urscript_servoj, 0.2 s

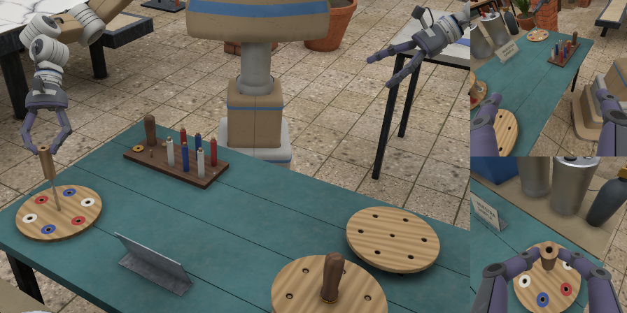R joints 32 45 -4 76 -56 -31 146, 579 -479 187, 75 7 -66, 9 -100 0, 19, tips 0 -18 145, 0 18 145. L joints 77 58 -58 77 -83 39 118, 432 278 319, 8 -82 -56, -100 -6 -5, 126, tips 0 75 146, 0 -74 147. Torso joints 570. Base. Camera 1457 -38 776, -82 -2 -57, -2 100 0
servoj([0.5588, 0.7932, -0.0648, 1.3303, -0.9719, -0.5451, 2.5535]) # right
rq_move(216) # right
set_thumb([0.000, -0.018, 0.145]) # right
set_index([0.000, 0.018, 0.145]) # right
servoj([1.3508, 1.0205, -1.0172, 1.3499, -1.4416, 0.6824, 2.0541]) # left
rq_move(0) # left
set_thumb([0.000, 0.075, 0.146]) # left
set_index([0.000, -0.074, 0.147]) # left
set_torso([0.570])
set_base([0.000, 0.000, 0.0000])

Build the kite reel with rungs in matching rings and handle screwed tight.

servoj([0.5576, 0.7936, -0.0638, 1.3328, -0.9730, -0.5455, 2.5555]) # right
rq_move(246) # right
set_thumb([0.000, 0.004, 0.136]) # right
set_index([0.000, -0.013, 0.130]) # right
